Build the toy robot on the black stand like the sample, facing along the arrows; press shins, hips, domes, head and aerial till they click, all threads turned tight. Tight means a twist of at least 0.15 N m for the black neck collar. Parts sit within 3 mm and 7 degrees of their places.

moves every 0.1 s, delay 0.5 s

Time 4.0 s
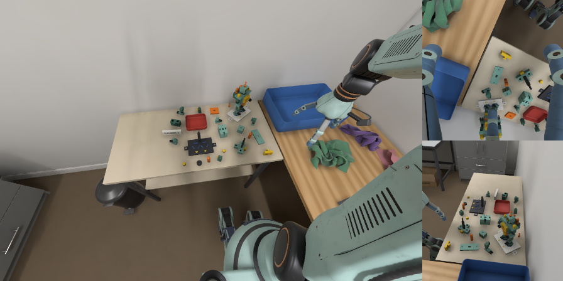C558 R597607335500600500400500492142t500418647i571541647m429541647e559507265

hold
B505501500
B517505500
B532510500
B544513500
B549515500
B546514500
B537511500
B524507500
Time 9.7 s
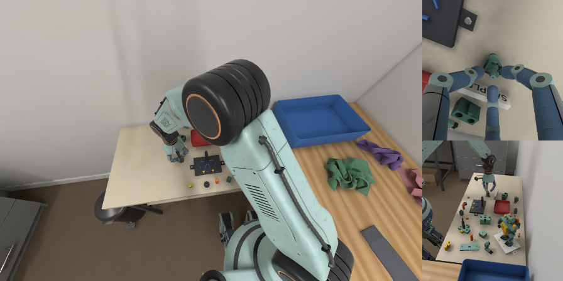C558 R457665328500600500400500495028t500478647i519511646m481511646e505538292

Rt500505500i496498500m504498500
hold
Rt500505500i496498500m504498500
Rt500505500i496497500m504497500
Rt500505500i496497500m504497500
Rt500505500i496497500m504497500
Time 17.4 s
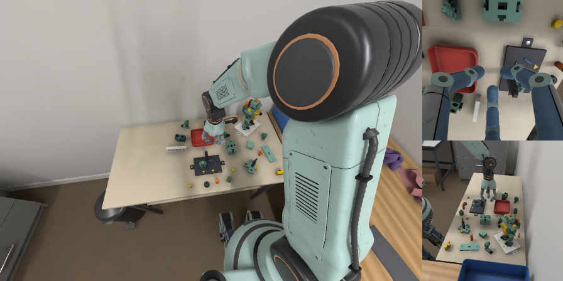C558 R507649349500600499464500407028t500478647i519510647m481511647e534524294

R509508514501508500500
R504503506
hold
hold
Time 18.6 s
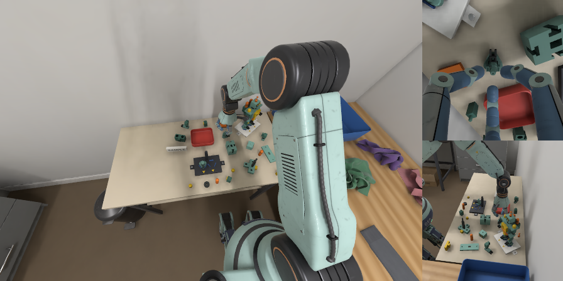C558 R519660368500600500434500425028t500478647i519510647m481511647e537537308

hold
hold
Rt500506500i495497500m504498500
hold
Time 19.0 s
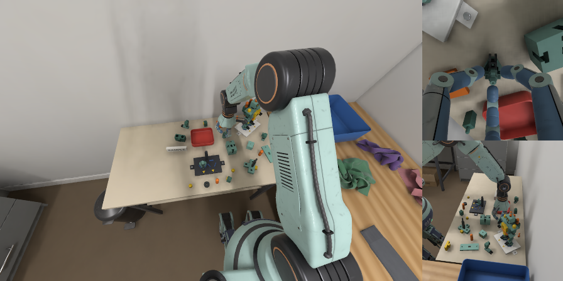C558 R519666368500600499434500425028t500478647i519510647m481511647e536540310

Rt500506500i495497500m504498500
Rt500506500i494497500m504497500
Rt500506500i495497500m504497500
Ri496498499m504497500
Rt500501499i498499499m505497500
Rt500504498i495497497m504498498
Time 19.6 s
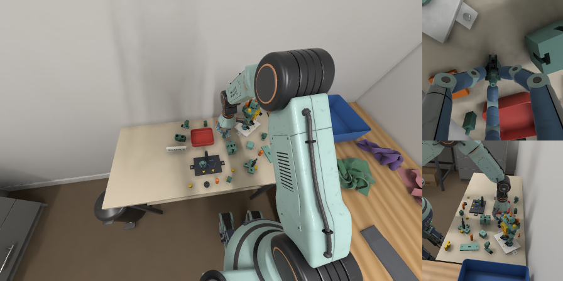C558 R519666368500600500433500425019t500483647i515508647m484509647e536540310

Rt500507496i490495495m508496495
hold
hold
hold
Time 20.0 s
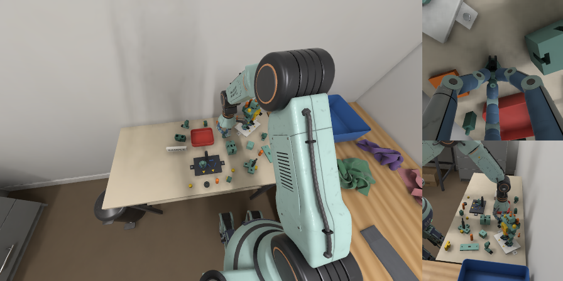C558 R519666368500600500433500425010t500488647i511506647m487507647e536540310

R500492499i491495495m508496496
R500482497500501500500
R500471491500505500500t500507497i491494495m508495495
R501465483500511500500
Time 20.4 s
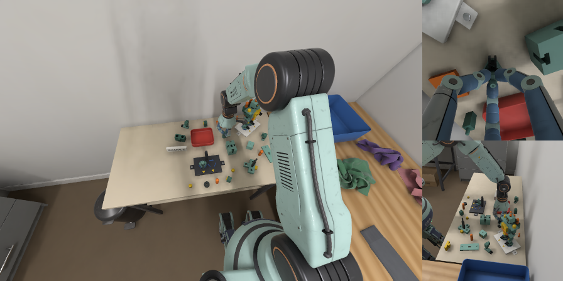C558 R519666368500600500433500425008t500489646i510506647m488507646e536540310

R502468471500518500500i490494495m509495495
R502476460500525500500t500508496i489494494m510495495
R499485454500530500500i488494493m510494494
R495493453499532500500
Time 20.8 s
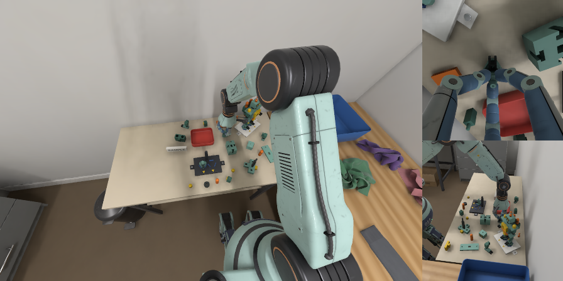C558 R519661367500600500432500426008t500489646i510506647m488507646e537535306

R487500455499533500500
R478506458500533501500
R471512462500532501500
R469516467499530501500
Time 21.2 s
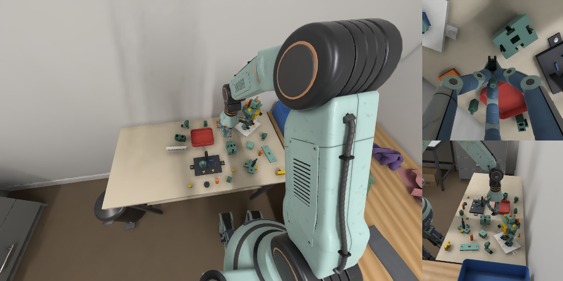C558 R520648351500600501410500456008t500489646i510505647m488506646e539522293

R469518473499527501500
R474517478499522501500
R483517486499514501500
R493515494500506501500
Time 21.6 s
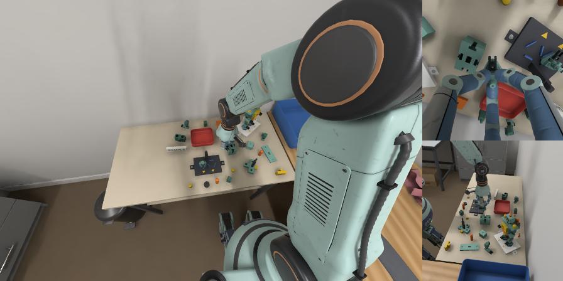C558 R513649334500600502400500498008t500489646i510505647m488506646e537517285

R498509498500502500500
hold
hold
Rt500509496i489493494m511495495
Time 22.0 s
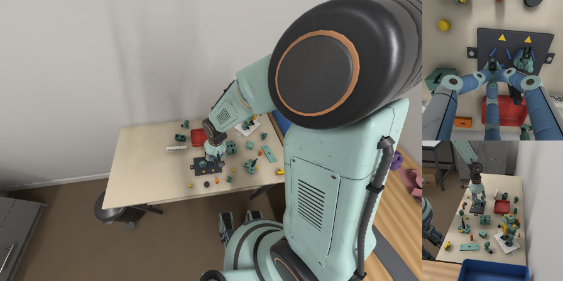C558 R501657323500600501406499534008t500489646i510505647m488506646e530520286

R500500501
R500501501499500500500
R500502500497500500500
R500503500
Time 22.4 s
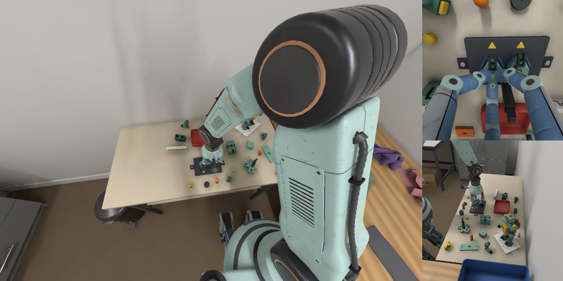C558 R500660322500600501407499537008t500489646i510505647m488506646e528521288

R500504500
R500504500
R500504500
R500504500
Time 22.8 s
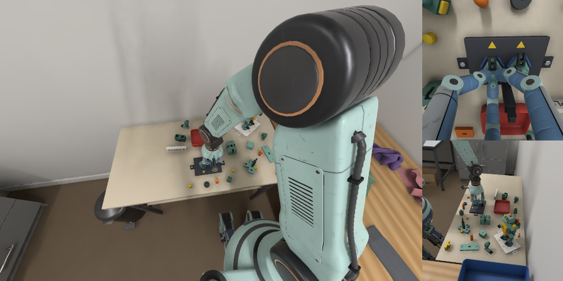C558 R500661322500600499407500537008t500490647i510505647m488507646e528522288

R500504500
hold
R500501500
hold
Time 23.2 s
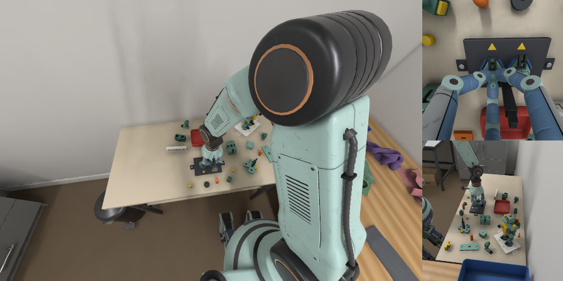C558 R500662322500600499407500537008t500490647i510505647m488507646e528523290

hold
Rt500504498i494497497m505497497
Rt500501500i499500500m501500500
Rt500498500i502501500m498501500
Rt500496500i504502500m496502500
Rt500491499i507504499m493504500
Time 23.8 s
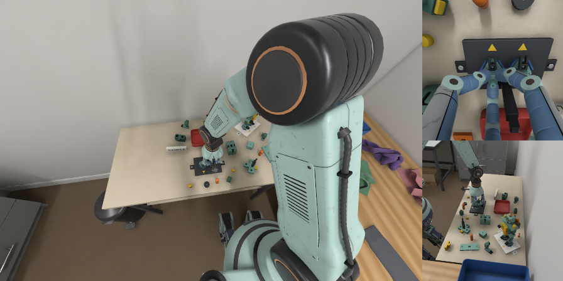C558 R500663322500600499407500537010t500488647i511506647m488507646e527524290

Rm493504500
Rt500495500m498501500
Ri501501500
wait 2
R500490500t500494500i506503500m495503500
R500479500
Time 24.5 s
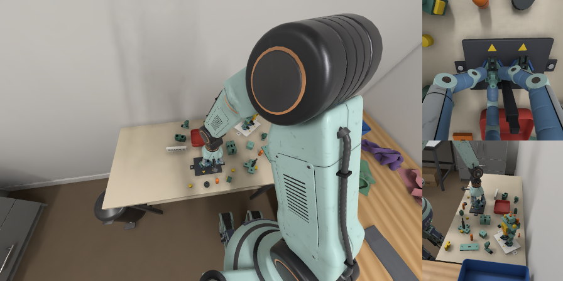C558 R500663322500600499407500537025t500480646i517509646m482511646e527524290

R499467502i505503500
R498458507500501500500
R497460521500504500500
R495467534501507499500
R493481545501508499500
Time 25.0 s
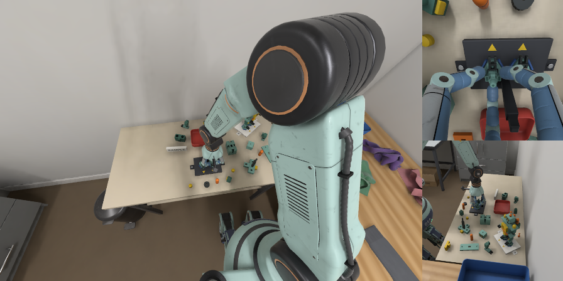C558 R500660322500600499407500537030t500477647i520511646m481511646e529521287

R492494551501509499500
R492504553502510499500
R491509552503510499500
R492514552503509499500
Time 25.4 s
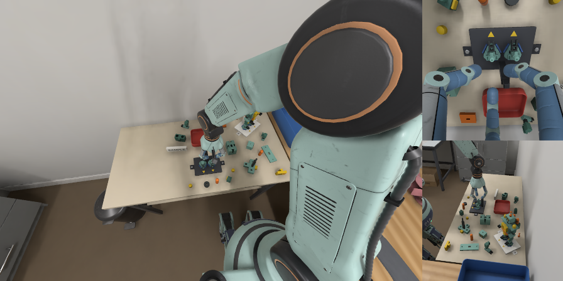C558 R499644329500600500409500541037t500474647i523513646m478513646e533516282

R492519551503509500500
R492523549503509500500
R492525547503509500500
R493525544503508500500
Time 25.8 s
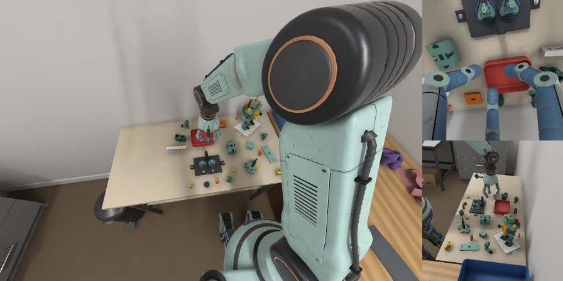C558 R495642353502600501416501555037t500474647i523513646m478513646e529525293

R494523540502507500500
R495517530502506500500
R497512519
R498506509502501500500
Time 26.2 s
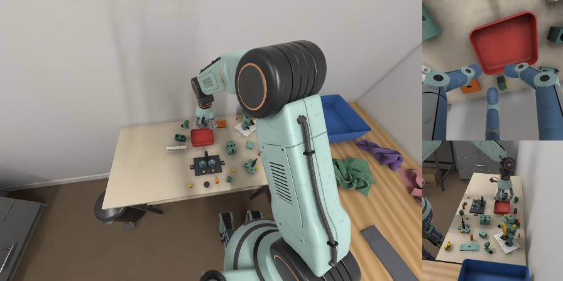C558 R491651374503600504424500565037t500474647i523513646m478513646e524541307

hold
hold
hold
R500505500500501500500
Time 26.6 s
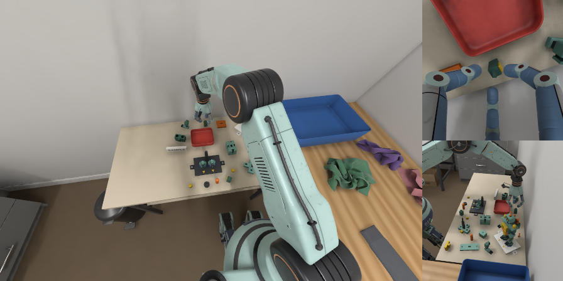C558 R489658386504600505430499571037t500474647i523513646m478513646e521555315

R500511500
R500517500
R500519500
R500516500
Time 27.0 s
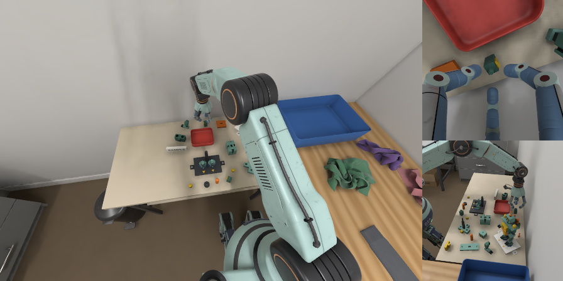C558 R489659388503600506430498571037t500474647i523513646m478513646e521556315

R500510500
R500505500
R500502500
hold
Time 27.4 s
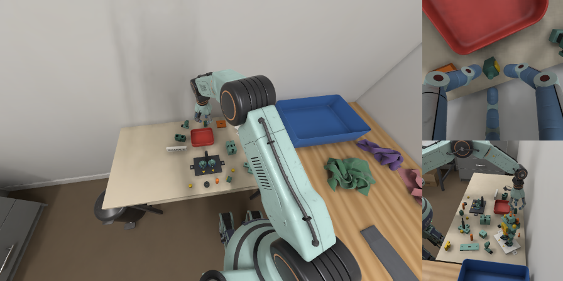C558 R489665388504600506431498572037t500474647i523513646m478513646e520559317

hold
Rt500506500i495497500m504497500
Rt500512500i490494500m510494500
Rt500512500i490494500
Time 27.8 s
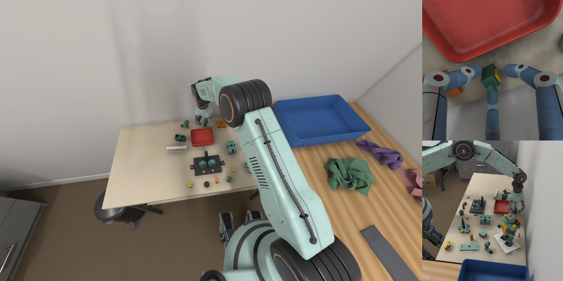C558 R489669388504600506431498572037t500474647i523513646m478513646e520561317

Rt500502499i497498499m503499499
Rt500503497i495498497m505496496
Rt500507495i491495494m510494494
Rm510494495
hold
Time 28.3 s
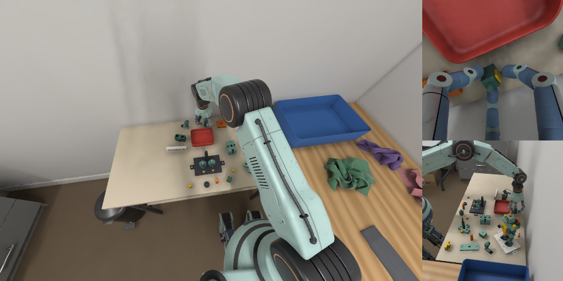C558 R489669388504600506431498572024t500481647i517510647m483510647e520561317

hold
R501490499500499500500t500504498i496498498m505496497
R502479495500497500500
R508472485500490500500
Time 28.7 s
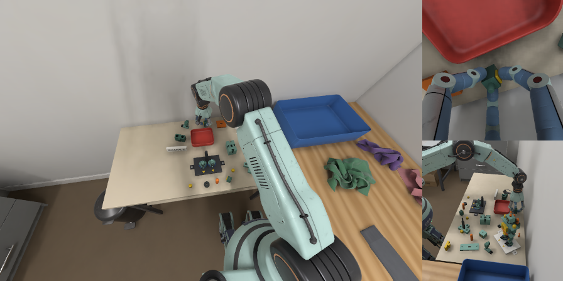C558 R489669388504600506431498572020t500482646i515508645m484510646e520561317

R515469474499482500500
R520470465499477500500
R522473460499473500500t500506498i494497498m507494497
R522476458499471500500t500507498i493496497m508494496
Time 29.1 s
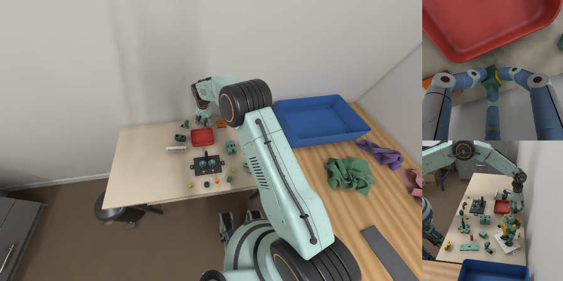C558 R489666388503600506430498571021t500482646i515509645m484510646e521557316

R520478456498470499500m509493496
R516480452499468499500t500507497
R510483450499467499500
R503488449499467499500
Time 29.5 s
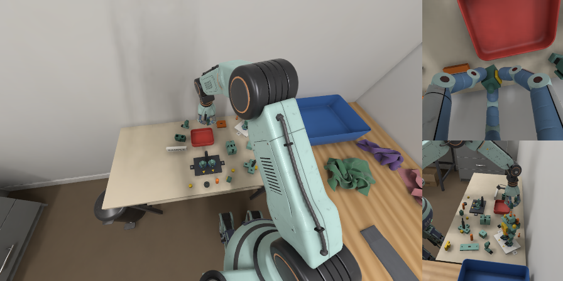C558 R497652373501600507410498544021t500482646i515509645m484509645e527537305

R497493448499467500500
R493497447499467500500
R491502449500468500500
R492515458500474500500
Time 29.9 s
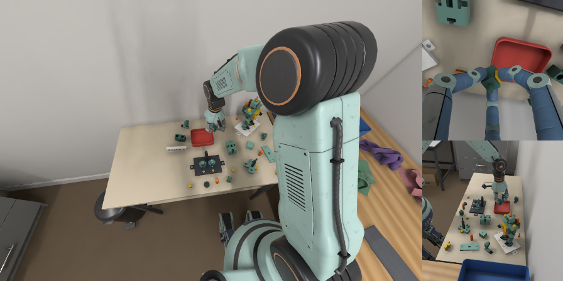C558 R504644356499600507400498504020t500482646i515508646m484509646e534522291

R494526470500482500500
R496527484499489500500
R499521494
R500511499
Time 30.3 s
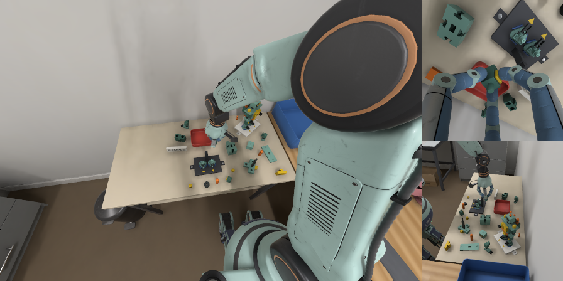C558 R502641330495600506413499450020t500482646i515508646m484509646e537513278

R500503500500500500500
hold
hold
R500501500501501499500
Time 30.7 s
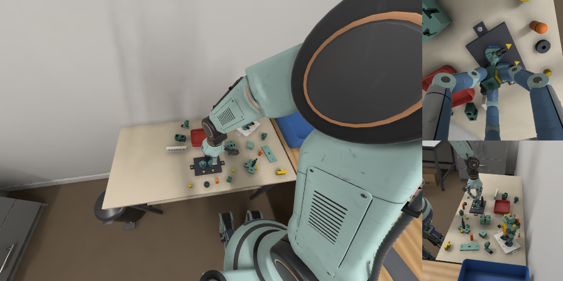C558 R500651322495600504424499435020t500482646i515508646m484509646e533516281

R500502499501502499500m508492495
R500503499
R500503500500501500500
R500504501
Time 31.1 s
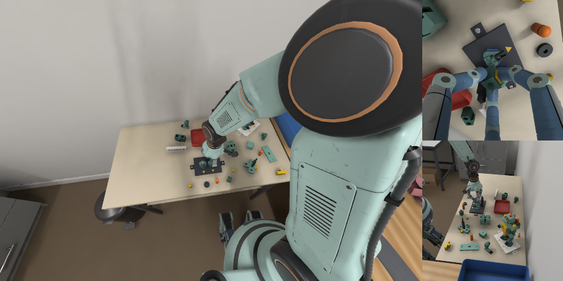C558 R500652322495600504424499435020t500482646i515508646m484509646e533516281

R500504501
R500504500
R501503500
R501502500
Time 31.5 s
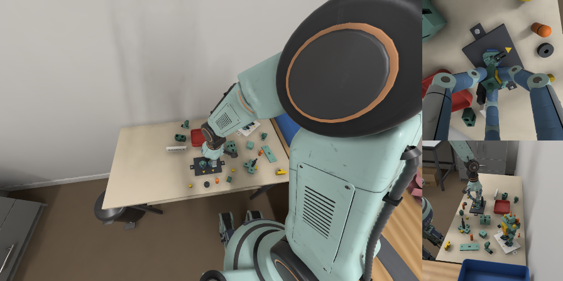C558 R500653321496600505423500436020t500482646i515508645m483508646e532517282

R500501500
hold
hold
R500502500t500510495i491494495m511491493
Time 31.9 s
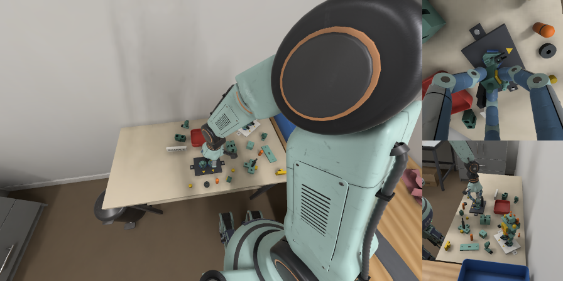C558 R500655322496600505423500437020t500482646i515508645m483508646e532517283

R500505500t499518491i482488489m521486487
R500507500t499523486i475485482m527483480
R500507500
R500508500t499523487i477486484
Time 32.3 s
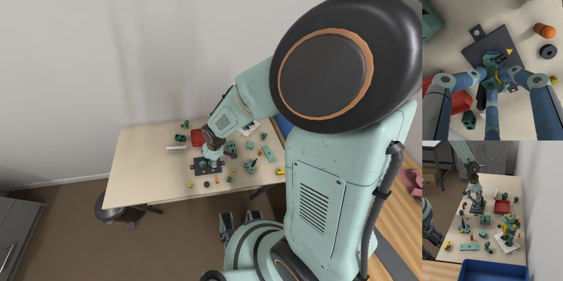C558 R500655322496600505423500437020t500482646i515508645m483508646e531518283

R500510500m527482480
Rt500521488i475486482m527485481
hold
R500506500
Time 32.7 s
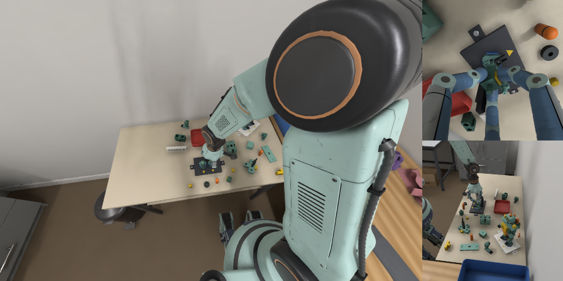C558 R500657322496600506423500437017t500483645i513507644m484508645e531519285

R500503500
R500501500
R500499500
R500499500
R499499500t500519490i478487485m525485484
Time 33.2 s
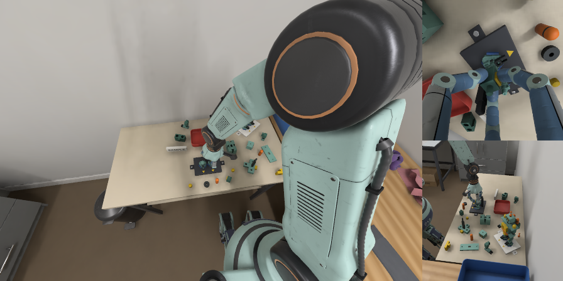C558 R500657322495600506423500437017t500484644i513508644m485509644e531519285

Rt500514493i483490490m519489489
hold
Rt500511495i487492493m515491492
Rt500504498i495497497m505497497
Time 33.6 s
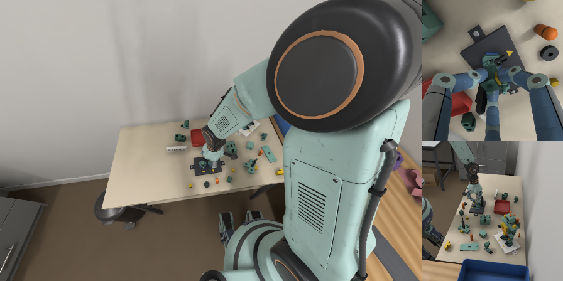C558 R501657321496600505423500437017t500484645i513508644m485509645e531518284

Rt500499500i500501500m499500500
Rt500497500i502502500m498501500
Rt500497500i503502500m497502500
hold
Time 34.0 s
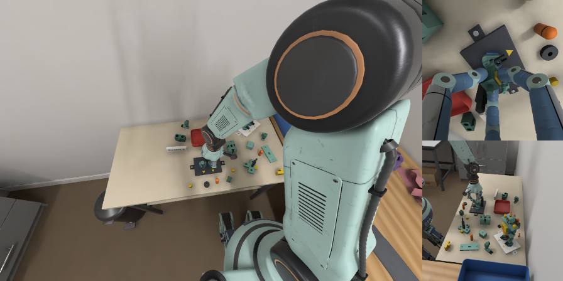C558 R500656321496600505423500437020t500482645i514508645m484510645e531518284

Rm499501500
Rt500499500i502501500
Rt500498501i503502501m499501501
Rt500497501i504502501m498501501
Rt500497501m498501501
Ri502501501
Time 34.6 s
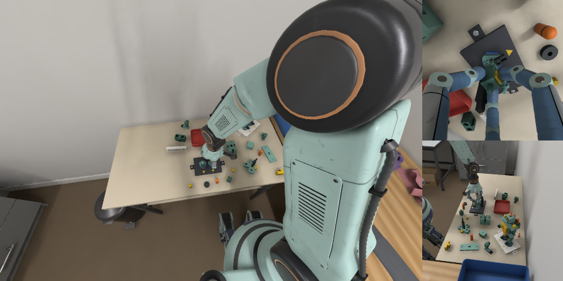C558 R500656321496600505423500437027t500479645i517510645m481511645e531518284

Rt500498500
R500499500m499500500
R500491500i501500500
R501482500500501500500
R503474497500508500500
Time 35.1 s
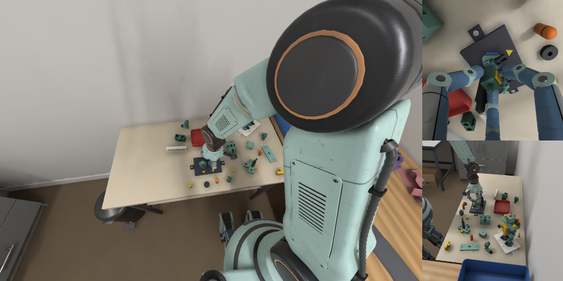C558 R500656321496600505423500437034t500475646i521512646m479513647e531518284

R505470494499516501500
R508476491498526501500
R511487489497533501500
R512495488497535501500
R512499488497536501500
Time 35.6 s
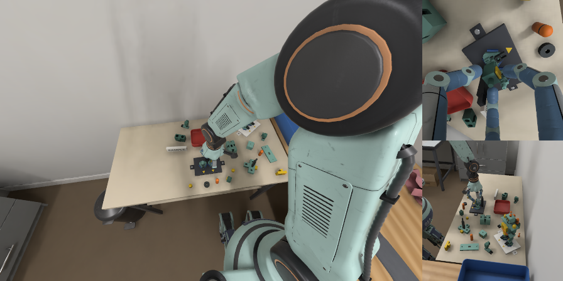C558 R501649321496600506420500441035t500474646i522512646m478513647e534514279

R512501488498537500500
R511504488498536500500
R511507488498536500500
R512510489498537500500
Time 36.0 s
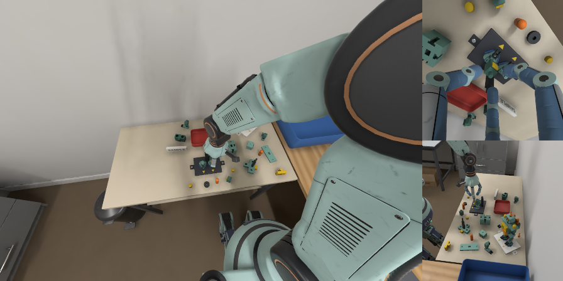C558 R505642317496600505403497475035t500474646i522512646m478513647e539510271

R512513488498536500500
R512517488498537500500
R512519488498536500500
R512519488499536500500
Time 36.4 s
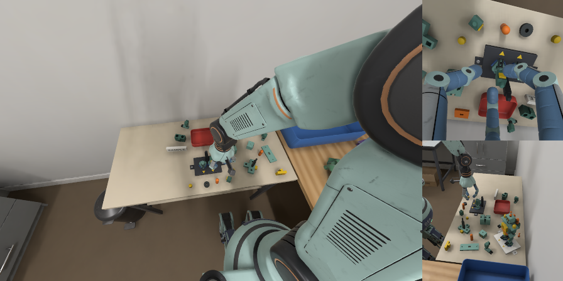C558 R510643312498600503405497530035t500474646i522512646m478512647e541509270

R511519489499534500500
R510517491499530499500
R507512493499522499500
R504507496500514500500
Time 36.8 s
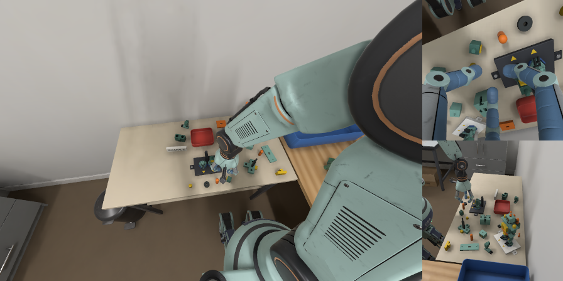C558 R515650307499600501435498576035t500474646i522512646m478512647e540510273

hold
R501501499500502500500
hold
hold
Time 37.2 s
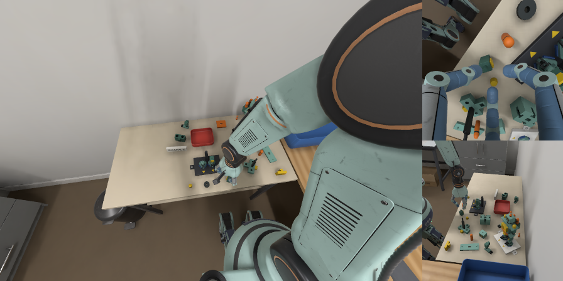C558 R520658302500600500480500598035t500474646i522512646m478512647e538513278

R500505500t500499500i501501500m499501500
R501511501
R501516501
R500519501
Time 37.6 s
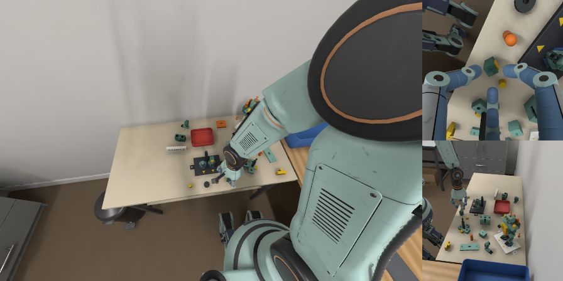C558 R521659301500600500486500599035t500474646i522512646m478512647e538513278

R500516500
R500510500
R500505500
hold
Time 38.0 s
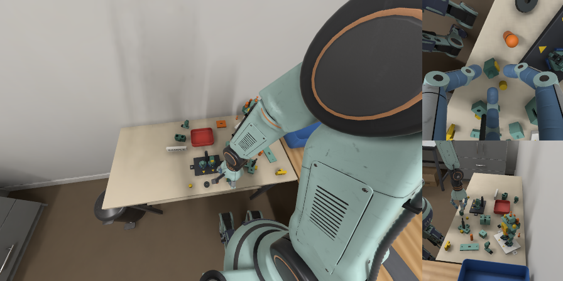C558 R521663302500600500486500599037t500474646i523513646m477513647e536516283

hold
hold
Rt500511500i490494500m510494500
hold
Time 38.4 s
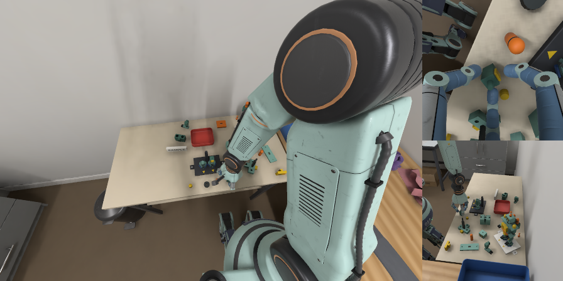C558 R521668302500600499486500599037t500473646i523513646m477513647e534520288

Rt500511500i490494500m510494500
Rt500502499i497498498m504497498
Rt500505497i494497496m508495495
Rt500508495i491495493m511493492
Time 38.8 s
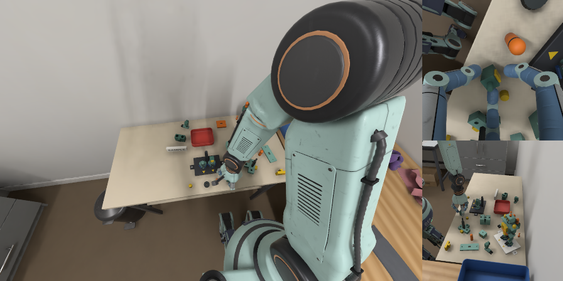C558 R521668302500600500486500599034t500476646i522512647m479512647e534520288

Ri491495495m510493494
Ri492496496
Rt500504498i496498499m506495497
hold
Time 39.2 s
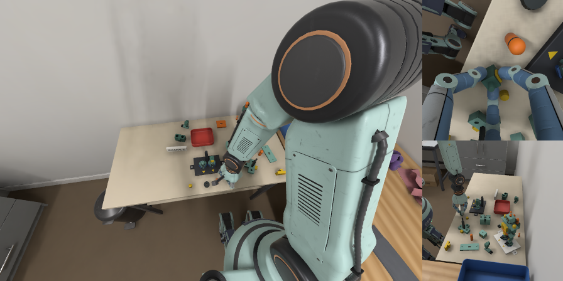C558 R521668302500600500486500599021t500481647i516509646m484510647e534520288

hold
R498490501500496500500t500505498i495498498
R495480502500490500500
R489473505500480500500
